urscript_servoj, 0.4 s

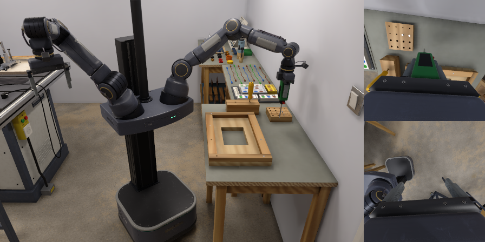R joints -30 -28 -41 91 -39 104 -20, 206 -483 402, 0 0 -100, 0 -100 0, 110. L joints 50 37 30 61 -36 78 34, 479 551 208, 0 0 -100, 82 -57 0, 42. Torso joints 586. Base. Camera 1305 -619 810, -73 47 -49, 56 83 -2
servoj([-0.5180, -0.4927, -0.7143, 1.5882, -0.6856, 1.8145, -0.3559]) # right
rq_move(0) # right
servoj([0.8650, 0.6476, 0.5153, 1.0693, -0.6322, 1.3546, 0.5965]) # left
rq_move(158) # left
set_torso([0.586])
set_base([0.000, 0.000, 0.0000])

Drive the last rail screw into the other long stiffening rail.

servoj([1.0172, 0.6882, 0.5413, 0.9182, -0.6298, 1.4078, 0.3883]) # left
rq_move(181) # left
